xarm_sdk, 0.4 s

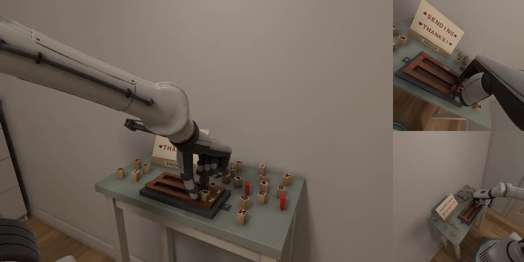R 485 51 872, 3 0 -100, 95 31 3, 10, tips 21 44 177, 23 87 179, 10 63 89, -14 60 80, -31 60 72. Base. Camera 115 -397 1238, 60 73 -33, 77 -64 -3
arm.set_servo_cartesian([485.0, 51.5, 872.0, 178.4, 0.4, 108.2])
arm.set_gripper_position(63)
arm.move_thumb(21.2, 44.0, 176.9)
arm.move_index(22.5, 87.3, 178.8)
arm.move_middle(9.5, 63.5, 88.8)
arm.move_ring(-14.2, 60.5, 79.5)
arm.move_little(-31.3, 59.6, 72.5)
base.move(0.0, 0.0, 0.0)

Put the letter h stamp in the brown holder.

arm.set_servo_cartesian([481.7, 56.5, 908.0, 178.5, 0.9, 108.1])
arm.set_gripper_position(137)
arm.move_thumb(21.2, 35.2, 176.9)
arm.move_index(20.8, 97.1, 177.9)
arm.move_middle(9.5, 62.1, 98.5)
arm.move_ring(-14.1, 58.9, 87.8)
arm.move_little(-29.7, 55.0, 79.5)
base.move(0.1, 0.0, 0.0)
